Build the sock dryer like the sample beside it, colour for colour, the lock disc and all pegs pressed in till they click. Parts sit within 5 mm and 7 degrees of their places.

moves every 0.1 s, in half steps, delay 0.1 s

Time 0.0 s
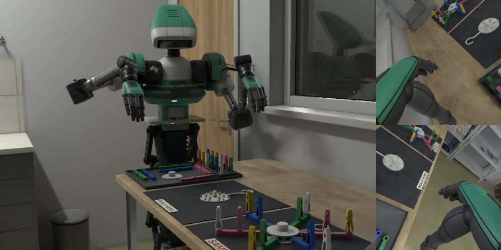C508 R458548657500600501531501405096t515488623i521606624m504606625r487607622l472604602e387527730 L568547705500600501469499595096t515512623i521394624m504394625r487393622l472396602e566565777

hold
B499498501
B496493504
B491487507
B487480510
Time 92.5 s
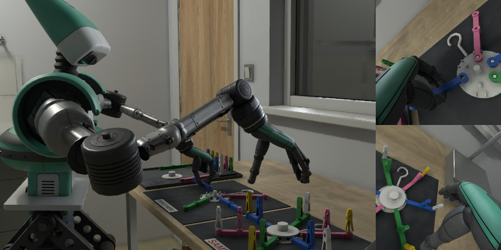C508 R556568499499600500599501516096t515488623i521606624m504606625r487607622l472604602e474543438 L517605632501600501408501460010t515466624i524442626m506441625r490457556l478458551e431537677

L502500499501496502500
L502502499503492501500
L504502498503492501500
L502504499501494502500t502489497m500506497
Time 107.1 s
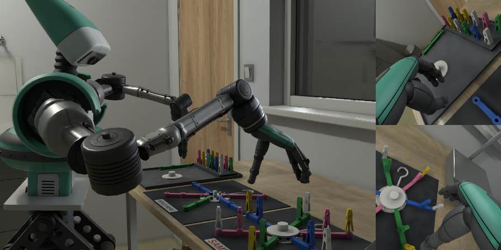C508 R556568499499600500599501516096t515488623i521606624m504606625r487607622l472604602e474543438 L499583659500600499514499401026t515474624i524432626m506433625r490460566l479461560e432520677

L481500621502484499500
L481500621502486499500
L481500621503486501500
L481500621503484501500
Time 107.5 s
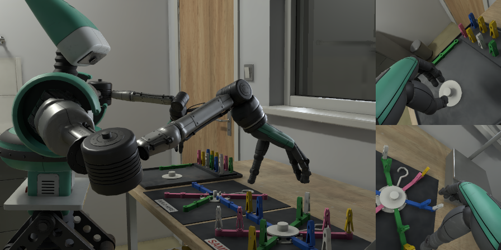C508 R556568499499600500599501516096t515488623i521606624m504606625r487607622l472604602e474543438 L494584689500600499526499404026t515474624i524432626m506433625r490460566l479461560e417527679

L483500620502484499500
L483500620502486499500
L483504615502486499500
L486520596502488499500
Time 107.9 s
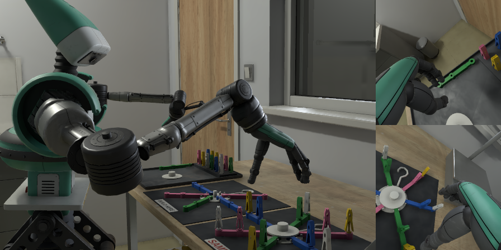C508 R556568499499600500599501516096t515488623i521606624m504606625r487607622l472604602e474543438 L489584714500600499537499407026t515474624i524432626m506433625r490460566l479461560e414529679

L491536573502492499500
L497552544503494501500
L501560520
L503552505
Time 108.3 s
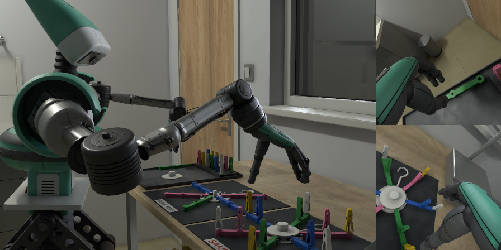C508 R556568499499600500599501516096t515488623i521606624m504606625r487607622l472604602e474543438 L488595725499600500541500409026t515474624i524432626m506433625r490460566l479461560e418529679

L501536502
L500518500
hold
hold
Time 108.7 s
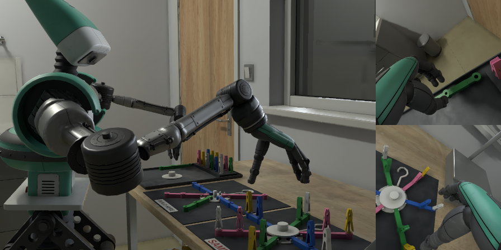C508 R556568499499600500599501516096t515488623i521606624m504606625r487607622l472604602e474543438 L488600725499600500541500409026t515474624i524432626m506433625r490460566l479461560e419529679

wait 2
L497508499499500498500
L495520498
L495528498
L496530497
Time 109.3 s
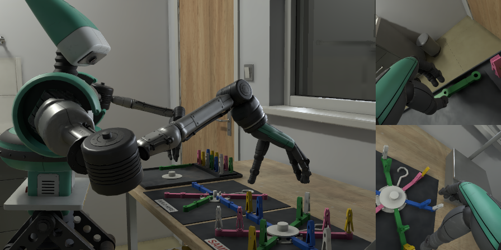C508 R556568499499600500599501516096t515488623i521606624m504606625r487607622l472604602e474543438 L487602725500600500541500409026t515474624i524432626m506433625r490460566l479461560e418530679

L501522493
L505512487
L507502483
L507500483
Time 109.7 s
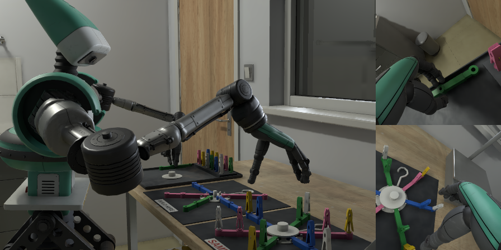C508 R556568499499600500599501516096t515488623i521606624m504606625r487607622l472604602e474543438 L487607724500600500541500409026t515474624i524432626m506433625r490460566l479461560e419530679

L509500487
L508500494
L510502502
L512506507
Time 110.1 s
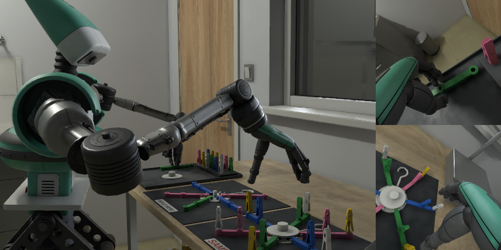C508 R556568499499600500599501516096t515488623i521606624m504606625r487607622l472604602e474543438 L489607721500600500541500409026t515474624i524432626m506433625r490460566l479461560e421530679

L515506508
L517506507
L517506507
L515506508
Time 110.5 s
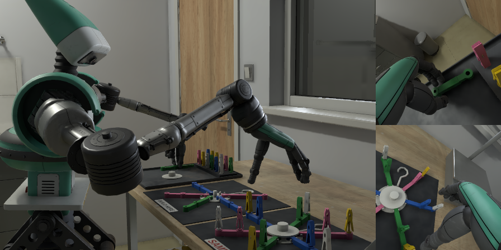C508 R556568499499600500599501516096t515488623i521606624m504606625r487607622l472604602e474543438 L492608723500600500541500409026t515474624i524432626m506433625r490460566l479461560e425530678

L512504505
L509502505
hold
hold
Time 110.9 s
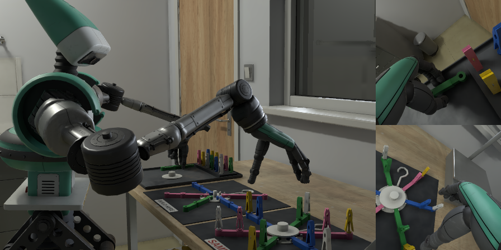C508 R556568499499600500599501516096t515488623i521606624m504606625r487607622l472604602e474543438 L495609724500600500541500409026t515474624i524432626m506433625r490460566l479461560e429530678

hold
Lt500495500i499506500m500505500
hold
Lt500495500i500506500m500505500
Lt500495500i500506500m500505500
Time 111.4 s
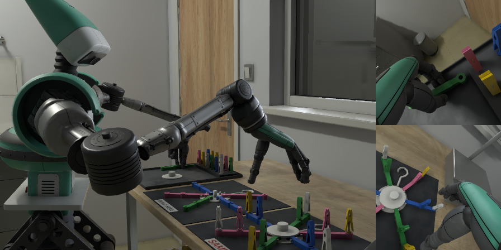C508 R556568499499600500599501516096t515488623i521606624m504606625r487607622l472604602e474543438 L495609724500600500541500409016t515469624i524438626m506438625r490460566l479461560e429530678

Lt500496500i500506500m500505500
Lt500495500i500507500m500506500
Lt501497499i500502499m500502499
Lt501492497i499503498m500503498r500500499l500500498
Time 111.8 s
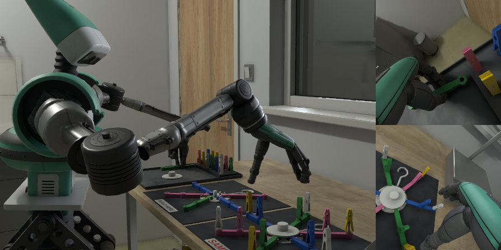C508 R556568499499600500599501516096t515488623i521606624m504606625r487607622l472604602e474543438 L495609724500600500541500409011t515468625i524443626m506441626r490460566l479461560e429530678

Lt501487495i499505497m499504497r500500497
Li499506498l501500497
L500496500t501489497m500505498r500500497
L500490500r500500497l501499497
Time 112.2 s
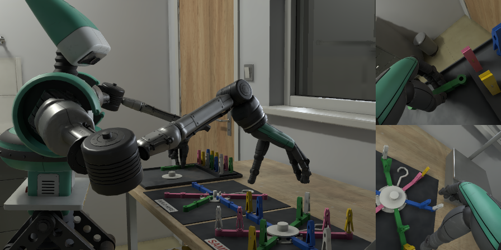C508 R556568499499600500599501516096t515488623i521606624m504606625r487607622l472604602e474543438 L495609724500600500541500409010t515466624i524442626m506441625r490460563l479461557e429530678

L500476500
L498454501r500500497l500500498
L499430498500502500500r500500497l500500498
L503410492500506500500
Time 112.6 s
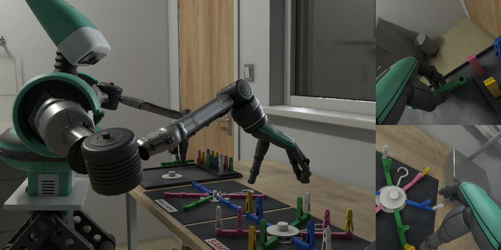C508 R556568499499600500599501516096t515488623i521606624m504606625r487607622l472604602e474543438 L495600724500600500541500409010t515466624i524442626m507441625r491460559l479460554e425529678

L508412480501514502500r499499498l500499498
L517428461501530502500
L528454438500548500500
L535478421500562500500r500499499l500499499
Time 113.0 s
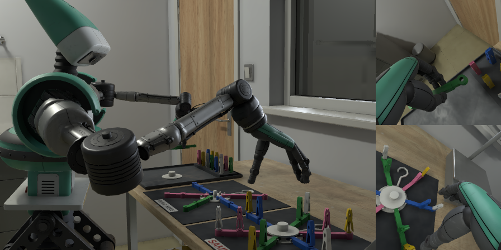C508 R556568499499600500599501516096t515488623i521606624m504606625r487607622l472604602e474543438 L499584716500600500520500402010t515466624i524442626m507441625r490459557l479459552e419528679

L542494408500572500500
L544500403500576500500
L543500401499576498500t502489497r500499499
L543500401499576498500
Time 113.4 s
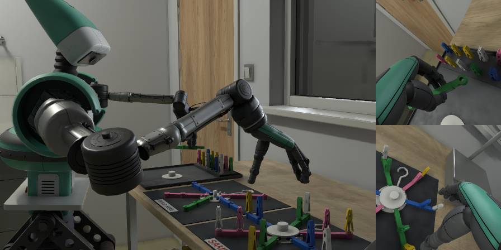C508 R556568499499600500599501516096t515488623i521606624m504606625r487607622l472604602e474543438 L508583695500600501465501406010t515466624i524442626m507441625r490458556l478458551e414529679

L543500401500578500500
L545500400500578500500
L545502400499578498500
L545502400499576498500
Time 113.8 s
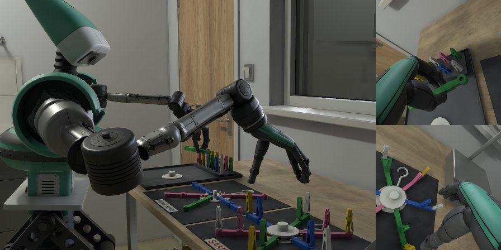C508 R556568499499600500599501516096t515488623i521606624m504606625r487607622l472604602e474543438 L518583674500600501419501441010t515466624i524442626m507441625r490458556l478458551e414529679

L545500400500576500500e530488501
Re499496498 L545500400498578501500e539482499
L546500402497578499500e549480496
L545500405499576498500
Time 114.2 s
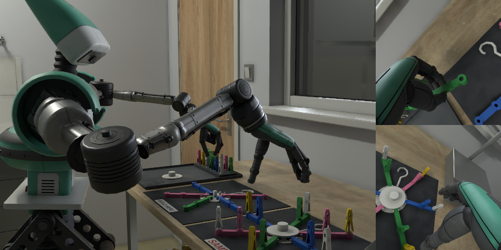C508 R556569499499600500599501516096t515488623i521606624m504606625r487607622l472604602e473543437 L527584652501600501400501495010t515466624i524442626m507441625r490458556l478458551e423526679

L543502406500574500500
L540510409500570500500
L537524424499558498500
L527544447497542499500
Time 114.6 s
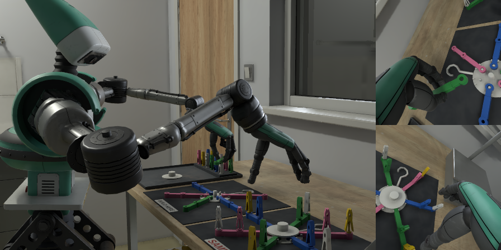C508 R556568499499600500599501516096t515488623i521606624m504606625r487607622l472604602e473543437 L536586633501600501411501545010t515466624i524442626m507441625r490458556l478458551e437524676

L516564468498526501500e542512486
L506576486e531516490
L501570497499502498500e517514494
L501550502
